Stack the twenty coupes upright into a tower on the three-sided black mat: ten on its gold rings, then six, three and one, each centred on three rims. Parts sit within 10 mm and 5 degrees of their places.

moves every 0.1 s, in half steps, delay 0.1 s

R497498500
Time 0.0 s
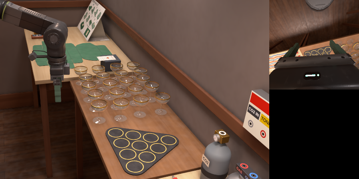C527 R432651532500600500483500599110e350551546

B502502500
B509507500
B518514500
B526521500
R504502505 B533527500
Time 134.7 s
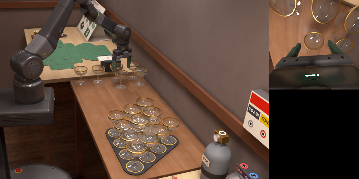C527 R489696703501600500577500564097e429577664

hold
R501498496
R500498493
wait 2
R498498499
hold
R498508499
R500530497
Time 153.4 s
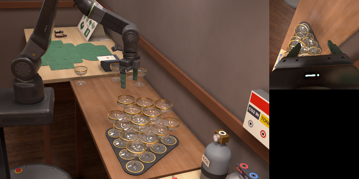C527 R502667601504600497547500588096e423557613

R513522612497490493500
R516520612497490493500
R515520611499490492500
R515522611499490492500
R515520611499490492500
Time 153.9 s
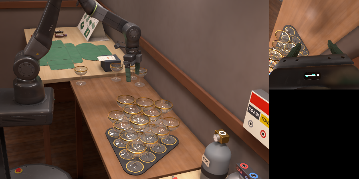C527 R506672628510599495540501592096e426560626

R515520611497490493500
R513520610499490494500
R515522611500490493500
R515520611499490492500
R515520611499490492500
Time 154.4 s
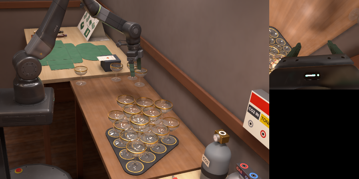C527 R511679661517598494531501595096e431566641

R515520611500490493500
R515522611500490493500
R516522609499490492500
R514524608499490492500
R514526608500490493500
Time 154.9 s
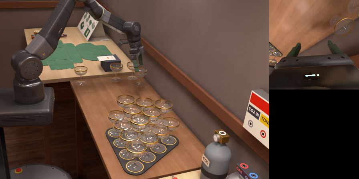C527 R515684688524597494523501597096e434576658

R514528605500490493500
R513530595500492493500
R511532579500492493500
R507530552501494496500
R503526527502496497500
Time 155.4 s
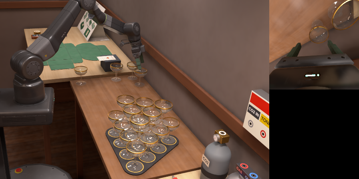C527 R519693713530595495515501599096e437590672

R501514508
hold
R498498499500500500500
hold
hold
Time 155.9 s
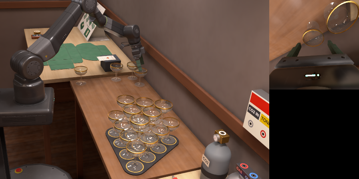C527 R520696716531595495514500599096e438591673

hold
hold
R498496496
R499496494
hold
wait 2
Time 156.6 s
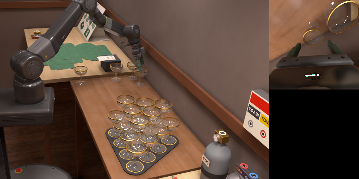C527 R520696715531595496514500599096e438591673

R498520496
R498540496
R500542497
R498526499500500500481
R497514498
hold
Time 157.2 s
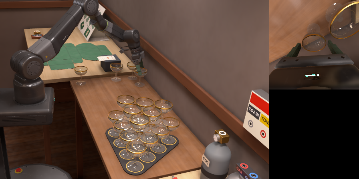C527 R520704715530595495514500599096e440595675

R500500497
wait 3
R498498499500500500495
hold
hold
R497480498501500498506
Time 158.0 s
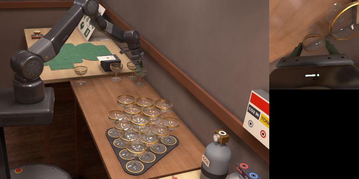C527 R520704715530595495514500599082e440595675

R493462493
R482446470
R470444445
R471444420
R476450402
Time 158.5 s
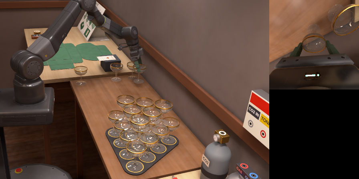C527 R515694707531595496514500599082e434582666

R485454394
R490454393
R493454392
R496454392
R501456391
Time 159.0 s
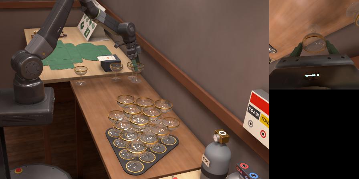C527 R512682680531595496514500599082e429568648

R503456392
R501456391
R501456391
R501456391
R502456394
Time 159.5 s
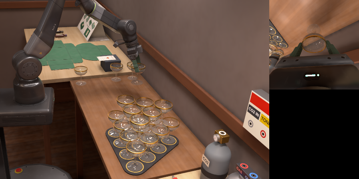C527 R513671651531595496514500599082e423559632

R500456392
R501456391
R503456392
R502456394
R502456394
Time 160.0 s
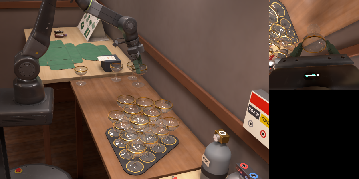C527 R514659622531595496514500599082e417554619

R502456394
R500456392
R500456392
R502456394
R502456394
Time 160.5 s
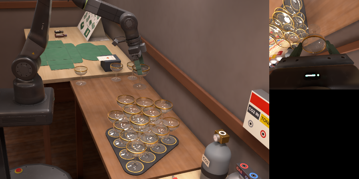C527 R514648593531595496514500599082e413553609

R502456394
R500458392
R501464391
R501470391
R501484391
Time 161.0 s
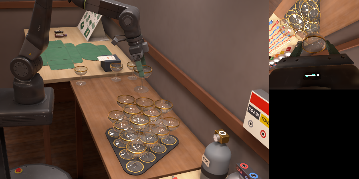C527 R515638564531595496514500599082e416554600

R501502395
R500530417
R499548446
R500548473
R499536492
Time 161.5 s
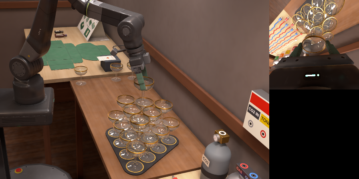C527 R516644542531595496514500599082e423558591

R497520500
hold
hold
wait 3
R497496505
R495496507
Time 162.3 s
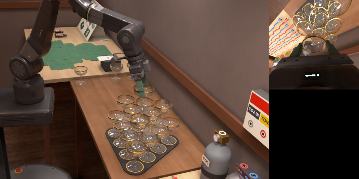C527 R516648541531595496514500599082e424559591

hold
hold
hold
R498510503
R498520503
R498518503
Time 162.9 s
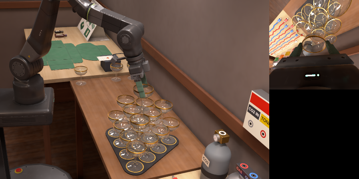C527 R516651542531595496514500599082e425559591

R499510502500500500514
R499504502
hold
hold
hold
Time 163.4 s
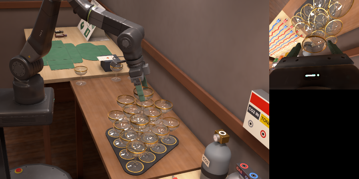C527 R516652542531595496514500599096e425560590

hold
R496480502
R495460504
R491438513
R484430530
R468444558
R454468582500500503500
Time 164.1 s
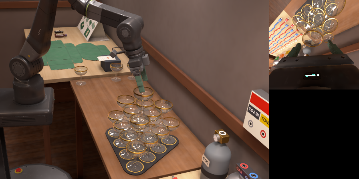C527 R514639546531595496514500599096e417555595

R446492597499500504500
R444510600501500506500
R444522600501498506500
R445528598501498506500
R445532598501500506500
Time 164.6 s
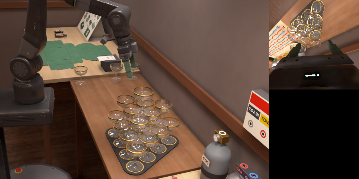C527 R498641574527596496514501599096e402549605

R445532598501500506500
R446534597503500507500
R446534597503500507500
R446534597501500506500
R446534597501500506500
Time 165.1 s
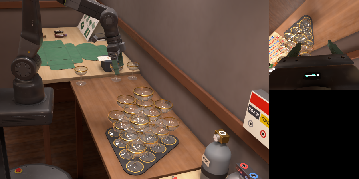C527 R486650598522597496514501599096e392548611

R446534597504500505500
R447534595504500505500
R447534595503500507500
R448534598501500506500
R448534598501500506500
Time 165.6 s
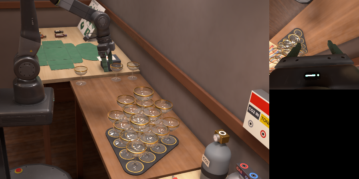C527 R472659624517598497514501599096e388547614

R448534598503500507500
R449534596503498507500
R449536596503498507500
R446536597503500507500
R448534598504500505500
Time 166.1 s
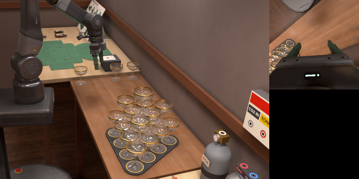C527 R458668649512599497514501599096e391548621

R448534598504500505500
R448534598503500507500
R448534598503500507500
R449534599503500507500
R448536598503500507500
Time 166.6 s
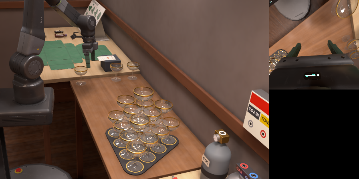C527 R444678675508600498514501599096e394551636

R448538598503500507500
R449540596503500507500
R451542593503500507500
R458544583
R466542569502500504500
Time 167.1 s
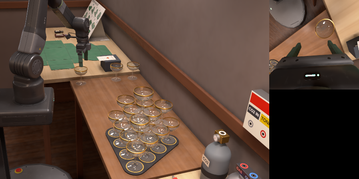C527 R430688701503600499514501599096e394559656

R476538544502500504500
R488530524502500504500
R496516509
hold
hold
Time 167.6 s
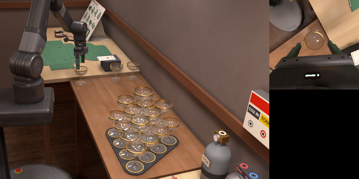C527 R426696710500600500514500599096e395563664

hold
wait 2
R501500496
R502500494
hold
hold
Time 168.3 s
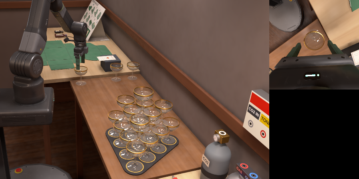C527 R426696709500600500514500599096e395563664

R500522497
R500542497
R500542497
R500528497500500500481
R500514497
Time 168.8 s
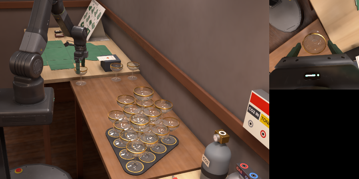C527 R426704709500600500514500599096e397567669

R500506500
R500502500
hold
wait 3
R500482497500500500506
R502462494
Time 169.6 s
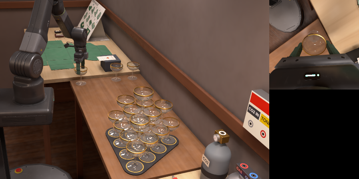C527 R426704709500600499514501599082e397567669

R517442476500498500500
R534430455
R549432434502496501500
R559442424500492500500
R563452417500492500500
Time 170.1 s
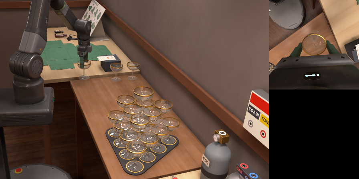C527 R436688696500600500510500599082e398557652

R566458414498492499500
R567462413498494499500
R567464413498494499500
R568466411501492498500
R568466411500492500500
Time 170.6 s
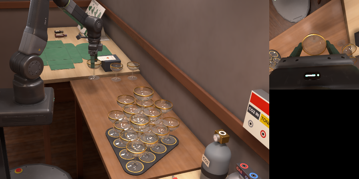C527 R454678673500600501504499600082e401553636

R568466411498492499500
R570466412498492499500
R570466412498494499500
R568466411498494499500
R568466411498492499500
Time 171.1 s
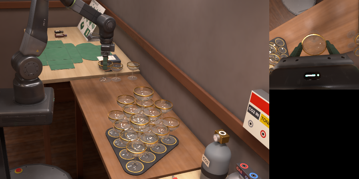C527 R472669650500600500497500600082e404551626

R568466411498492499500
R568466414498492499500
R568466414500494500500
R568468414500494500500
R570468412498492499500
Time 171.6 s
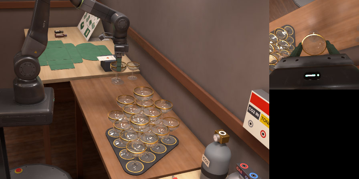C527 R490660627499600501491499600082e412553619

R570466412498492499500
R567466413498494499500
R566466414500494497500
R566466414500492497500
R564466413500492500500
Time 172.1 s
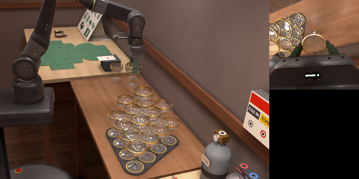C527 R510651601500600500483500599082e423557613

R564466413500494500500
R565468411498494499500
R562472409498492499500
R557480406498492499500
R549486403500494500500
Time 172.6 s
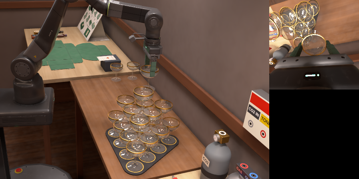C527 R525644579500600500477500597082e438565603

R533500408500494500500
R517514421498494499500
R499520446498496499500
R490518469
R492510487
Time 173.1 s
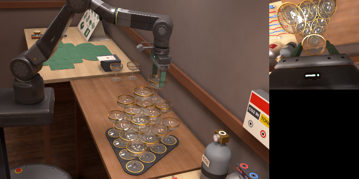C527 R529648560500600500473500596082e445571595

hold
R498498503500498500500
hold
hold
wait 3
R495496504
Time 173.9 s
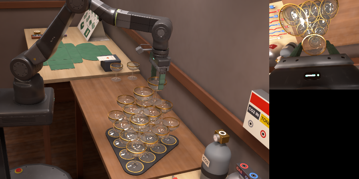C527 R529648560500600500472500596082e445571595

hold
R497498505
R498498503
hold
R496500499
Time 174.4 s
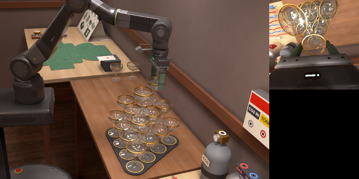C527 R529648560500600500472500596082e445571595

R493510495
R492520494
R492518497
R496510499500500500514
R497502500
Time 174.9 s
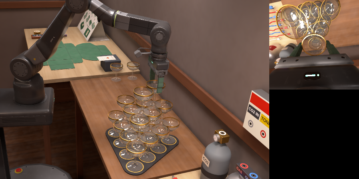C527 R528652559500600500472500596082e445571594

R497500500
hold
hold
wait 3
R496480502
R497458505
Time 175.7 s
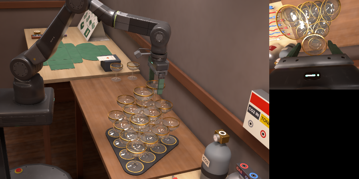C527 R528652559500600500472500596096e444571594

R494438515
R489432534
R479446564498504499500
R472470591498508499500
R468494607500510500500
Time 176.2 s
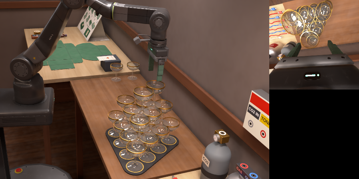C527 R525639569500600500474500597096e437565601

R467512609500512500500
R465524608502514501500
R467528606503516500500
R469532606501516498500
R468534607500514500500
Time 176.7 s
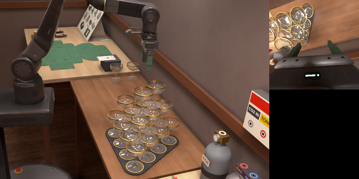C527 R517643597500600500487500599096e428559612

R467536606500514500500
R468536605502514501500
R468536605502514501500
R469536606500514500500
R468534605501514498500
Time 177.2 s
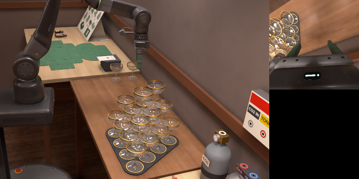C527 R509653626500600499500501600096e424558622

R468534605503514500500
R469536603502514501500
R469536603500516500500
R468536605500516500500
R468534605503514500500
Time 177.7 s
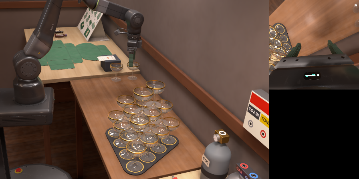C527 R501663654500600499514501599096e423560634

R469534603503514500500
R469534603501514498500
R468536605500514500500
R468536605502514501500
R469534603502514501500
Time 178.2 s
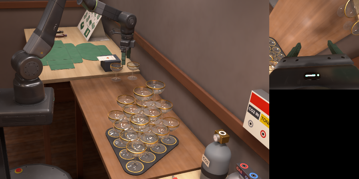C527 R493673683500600499527501596096e424565648

R469534603501514498500
R467536602501514498500
R468538600502516501500
R471540600502516501500
R471542597503514500500
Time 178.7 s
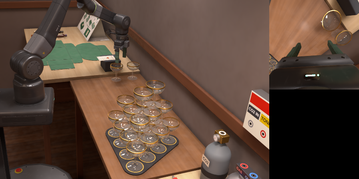C527 R485685713500600499542501591096e424575665

R473542586501512498500
R476542571500512500500
R484538547502508501500
R491528523503504500500
R497514508
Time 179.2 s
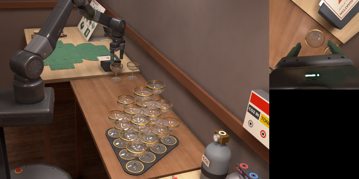C527 R480695730500600499549501587096e424585677

hold
hold
R500498497500502500500
hold
R500498497500500500500
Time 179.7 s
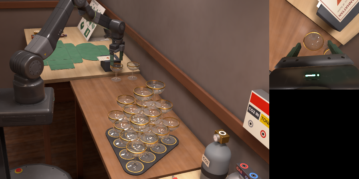C527 R480696731500600500550500586096e424585678

R498502496
R498520496
R498538496
R500538497
R498526499500500500481
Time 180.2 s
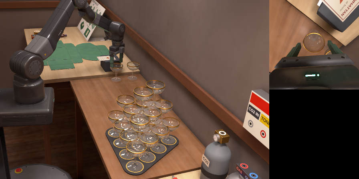C527 R480702730500600500550500587096e426588679

R498514499
R498506499
hold
hold
hold
